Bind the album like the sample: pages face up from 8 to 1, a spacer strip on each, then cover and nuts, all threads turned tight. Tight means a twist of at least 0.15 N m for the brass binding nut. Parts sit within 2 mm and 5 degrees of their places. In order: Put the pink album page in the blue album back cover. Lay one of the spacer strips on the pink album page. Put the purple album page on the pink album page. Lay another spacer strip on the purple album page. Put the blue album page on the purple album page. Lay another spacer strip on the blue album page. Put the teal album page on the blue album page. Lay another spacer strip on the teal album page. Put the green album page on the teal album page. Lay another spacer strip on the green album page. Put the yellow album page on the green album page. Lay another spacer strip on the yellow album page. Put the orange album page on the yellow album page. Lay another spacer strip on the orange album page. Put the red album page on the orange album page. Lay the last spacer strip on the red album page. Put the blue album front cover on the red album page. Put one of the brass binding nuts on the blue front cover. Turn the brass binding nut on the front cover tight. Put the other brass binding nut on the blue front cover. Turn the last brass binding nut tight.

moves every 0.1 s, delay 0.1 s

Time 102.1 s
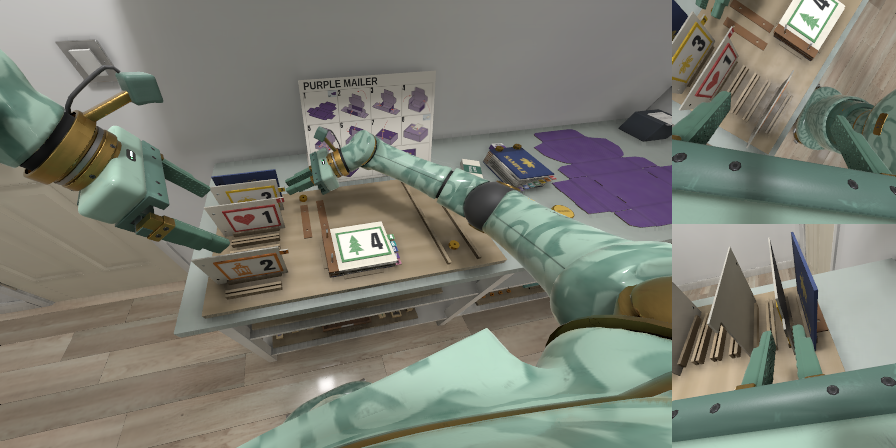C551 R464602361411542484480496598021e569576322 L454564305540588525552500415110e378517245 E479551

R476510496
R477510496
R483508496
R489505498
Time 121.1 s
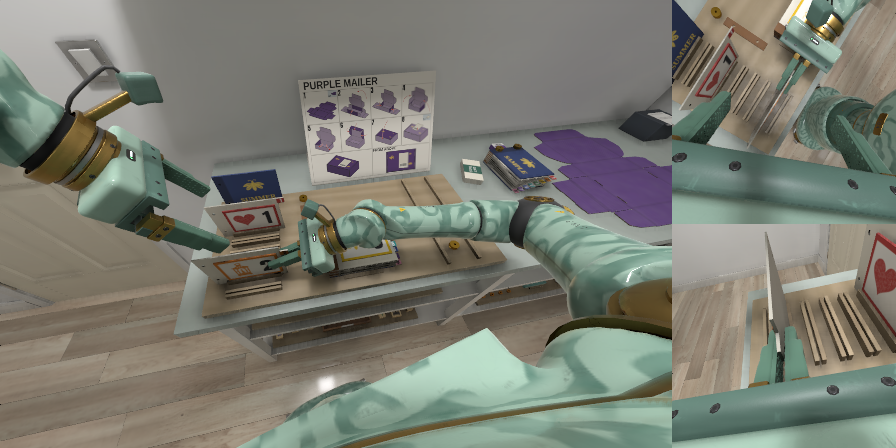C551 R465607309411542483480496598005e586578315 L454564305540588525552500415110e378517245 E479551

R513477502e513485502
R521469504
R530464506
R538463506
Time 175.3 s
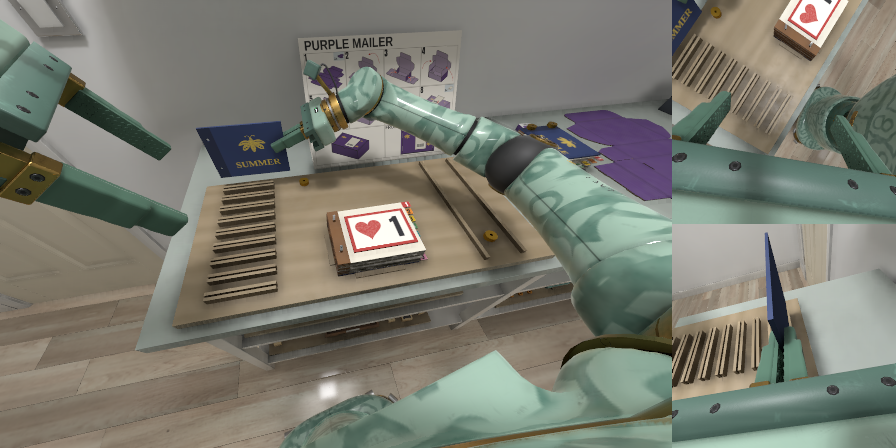C551 R469566360411543483481500598004e576554326 L459538294540588525552500415110e382504237 E479551

R554475509
R558486509
R559494506497500500500
R554501497490500498500
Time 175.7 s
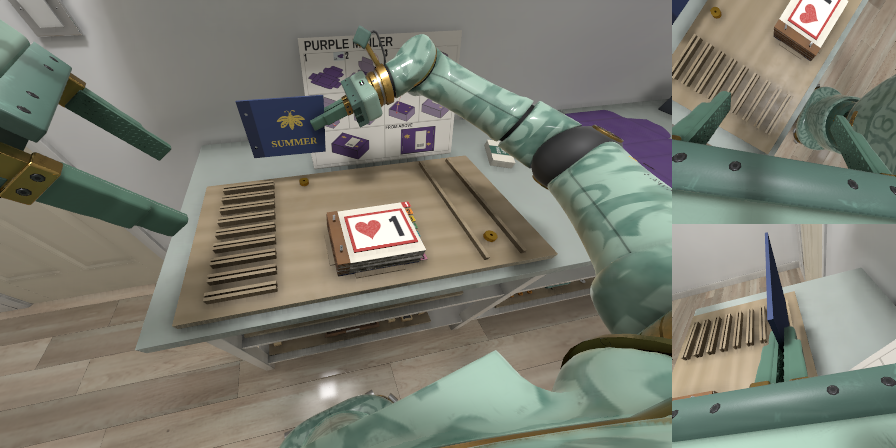C551 R492559363411542482481502598004e590551321 L459538294540588525552500415110e381504237 E479551

R545504485481500495500
R536507472472500493500e524494487
R529509463465501491500
R526510458461501490500
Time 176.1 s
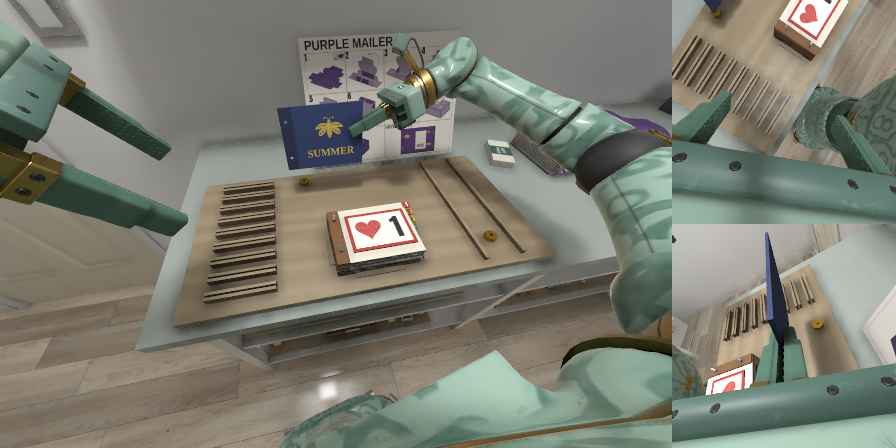C551 R508562354415542469485538591004e601549315 L459538294540588525552500415110e382504237 E479551

R525510456459501490500
R525509456459502490500
R524509456459502490500
R524509456460501490500
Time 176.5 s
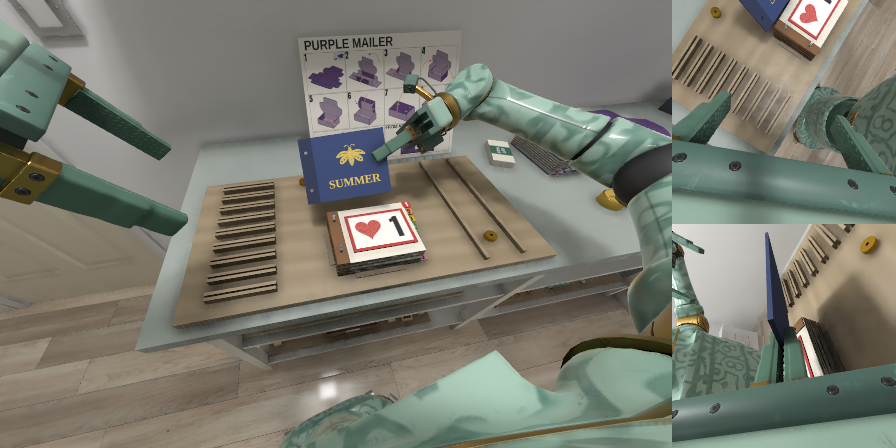C551 R519566337419532451498583556004e611549308 L459538294540588525552500415110e381504237 E479551

R524508458460501491500
R522509463464501492500
R517511470471501493500
R511511479480500495500
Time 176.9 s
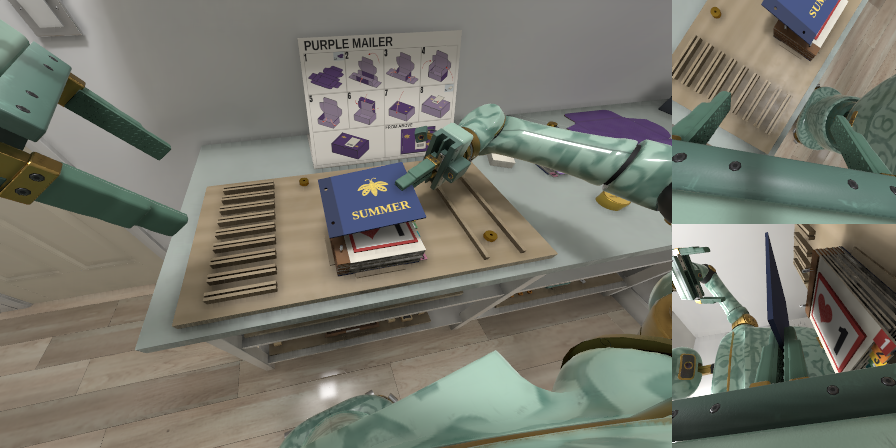C551 R528569322421515441510599510004e618549300 L459538294540588525552500415110e381504237 E479551

R506510489490500497500
R502507496496500499500
hold
R500500500
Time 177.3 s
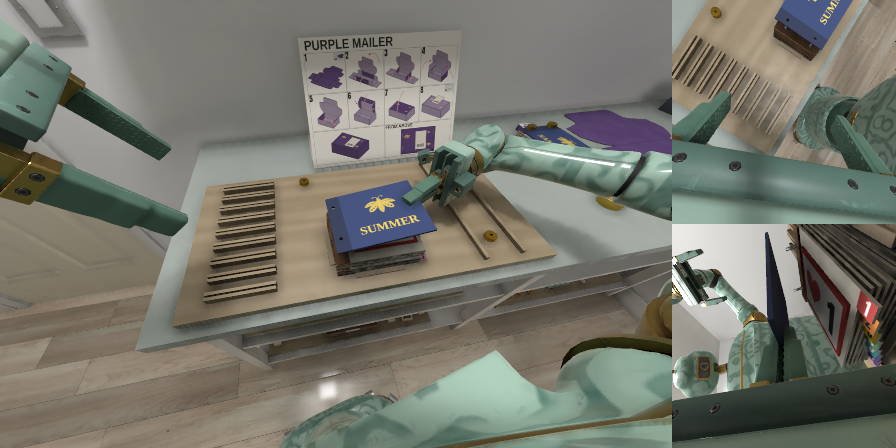C551 R529572319421511440513599500004e619550298 L459538294540588525552500415110e381504237 E479551

hold
hold
R500502500501500500500
R501505500
R501508500
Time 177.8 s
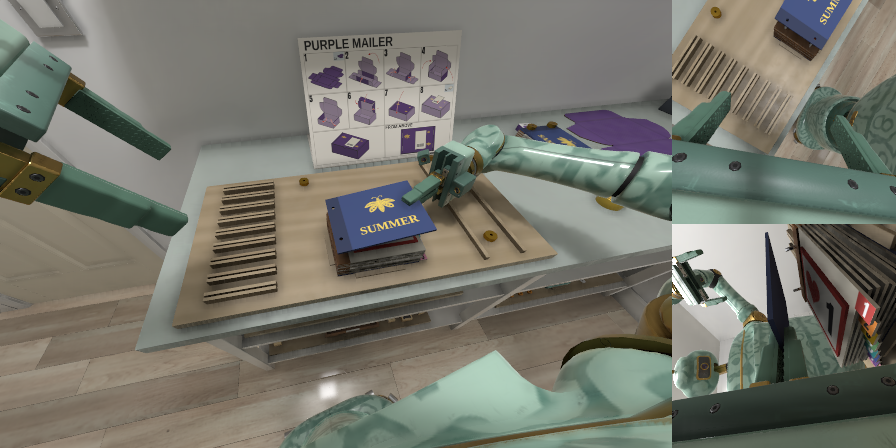C551 R529573319421512440513599501004e619550299 L459538294540588525552500415110e382504237 E479551

R501510500
R501510500
R500509500501500500500
R500508500
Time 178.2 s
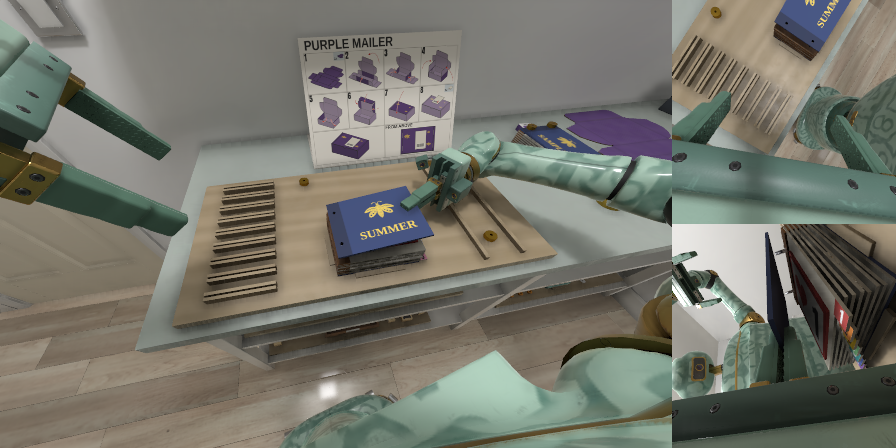C551 R530577320421511440513599501004e618551299 L459538294540588525552500415110e382504237 E479551

R500509499
R500505499
hold
hold
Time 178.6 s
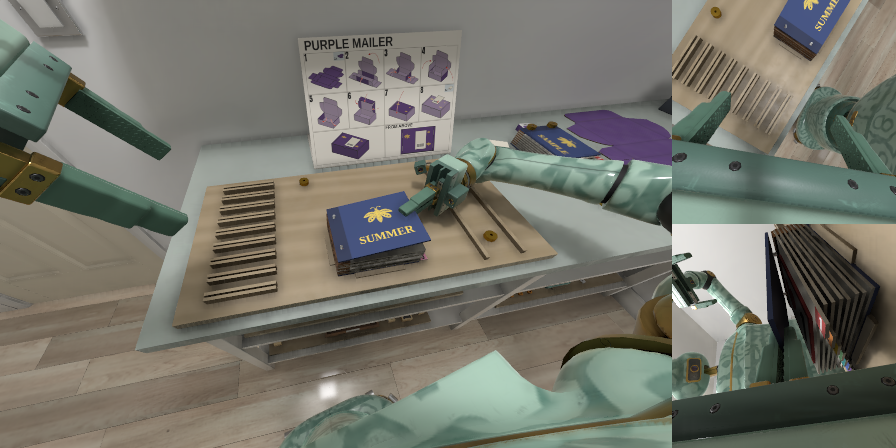C551 R529580320421512440513599502004e618552299 L459538294540588525552500415110e382504237 E479551

R500499500500500500513
hold
hold
hold
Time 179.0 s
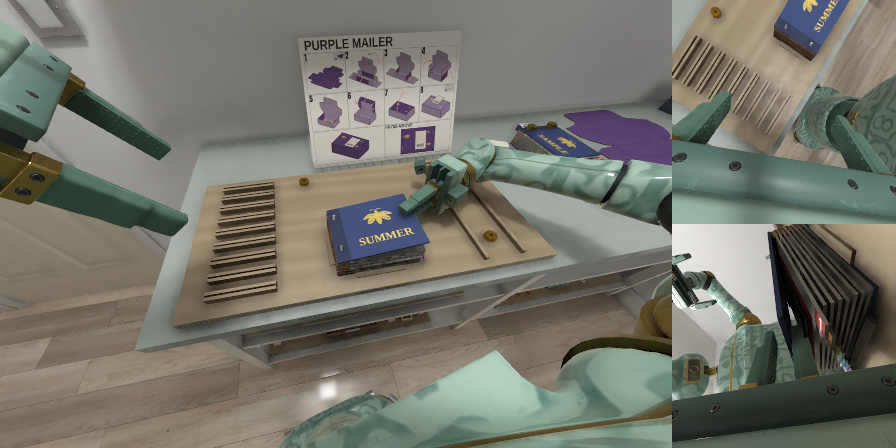C551 R529580320421512440513599502017e618552299 L459538294540588525552500415110e382504237 E479551

R501500499
R503500500
R507500501
R514499502
R520499503
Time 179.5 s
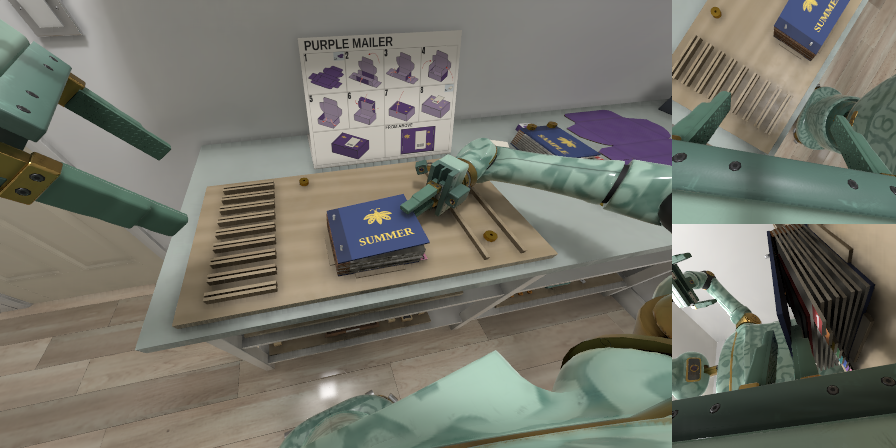C551 R531580320421512440513599502017e619552298 L459538294540588525552500415110e382504237 E479551

R525496504
R528493504500500499500
R527489503499501494500
R523488501498503487500
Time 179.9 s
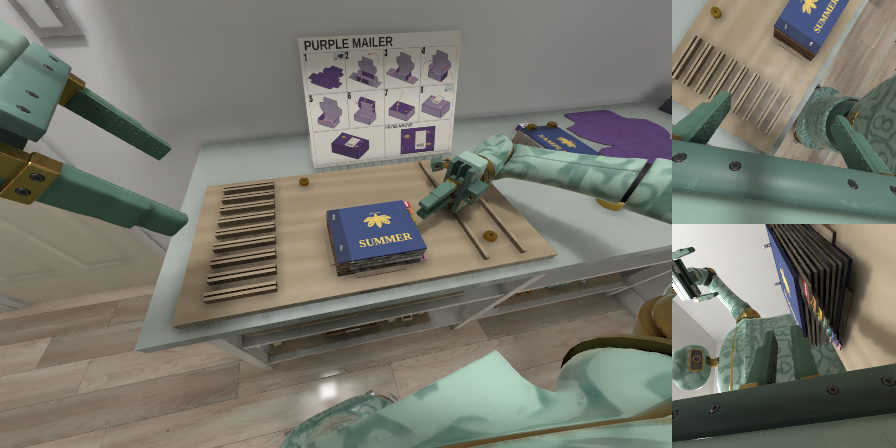C551 R542578322421513440515599501017e622548295 L459538294540588525552500415110e381504237 E479551

R521494499497506477500
R520502496497508469500
R521507495498509464500
R522509495500511462500
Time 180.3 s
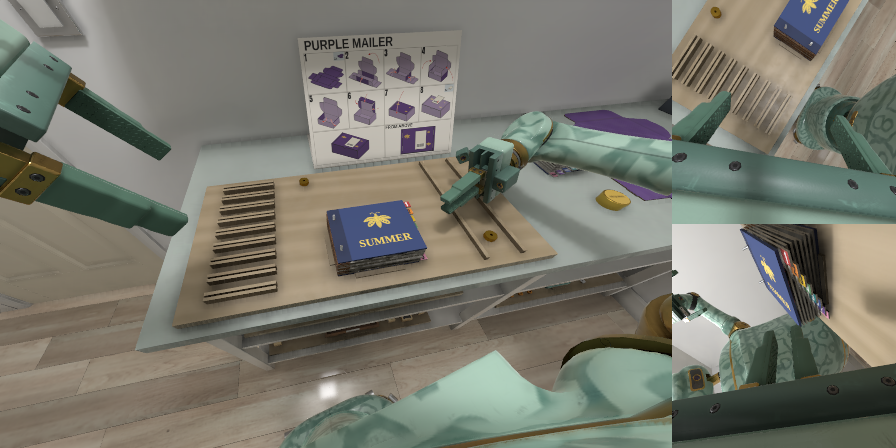C551 R551577321425539447548587495017e627541287 L459538294540588525552500415110e381504237 E479551

R524510496502513462500
R525510496504515463500
R526511497506517464500e508492483
R526510497508519466500
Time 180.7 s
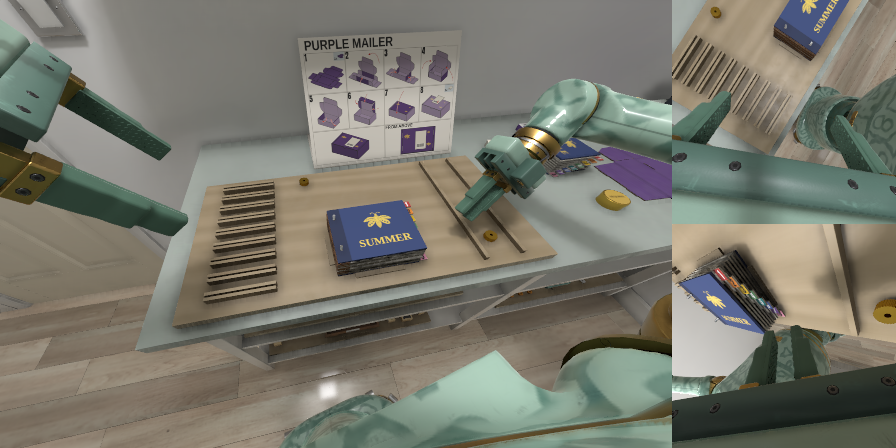C551 R561582320448577462585550485017e631535280 L459538294540588525552500415110e381504237 E479551

R526510497510522469500
R526510496511525471500
R525509497510527474500
R523508497509526477500
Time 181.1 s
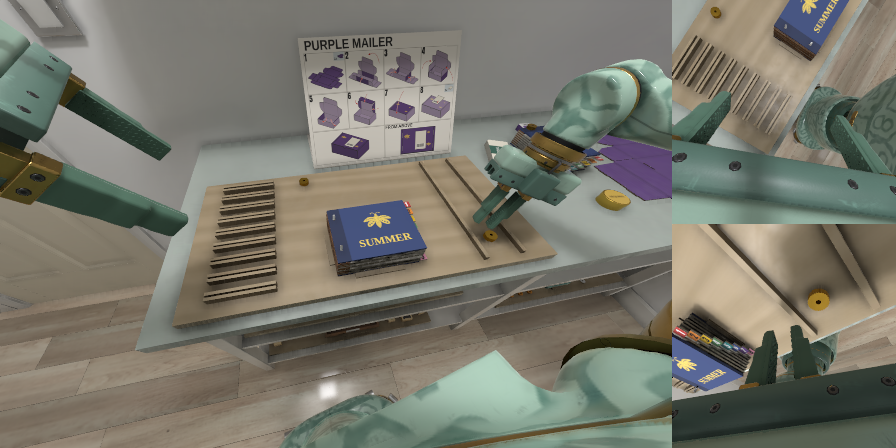C551 R572586319479597488590515460017e633532272 L459538294540588525552500415110e381504237 E479551

R518507498506520483500
R512504498504514489500
R506502498502507495500
hold
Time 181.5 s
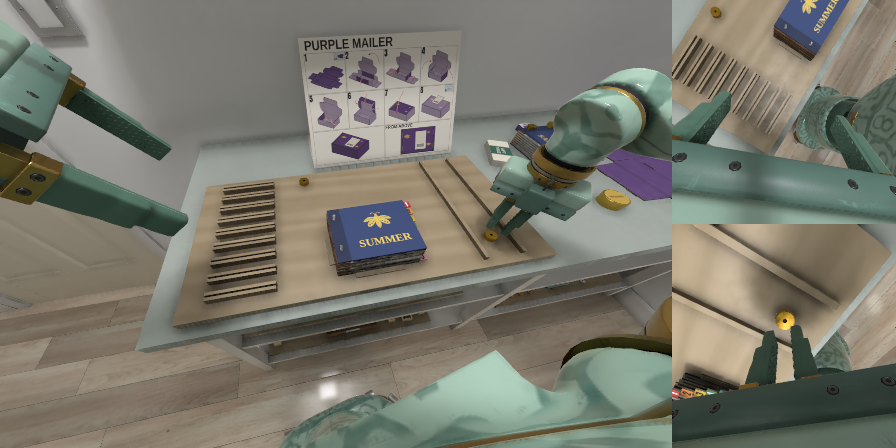C551 R578589319499600500578501438017e633530270 L459538294540588525552500415110e382504237 E479551

R500500499
hold
R500500500500500500518
R500503500
R501507501500500499500
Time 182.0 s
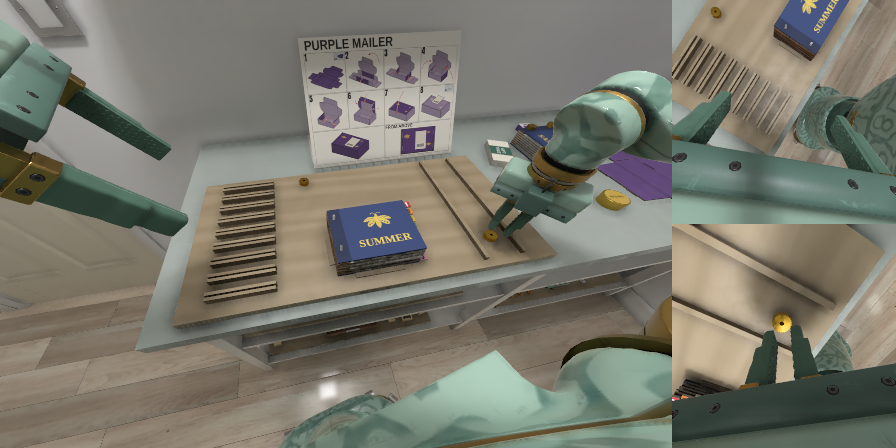C551 R578589319499600500578501437035e633530270 L459538294540588525552500415110e382504237 E479551

R501511502
R501513503
R500513502
R500511500
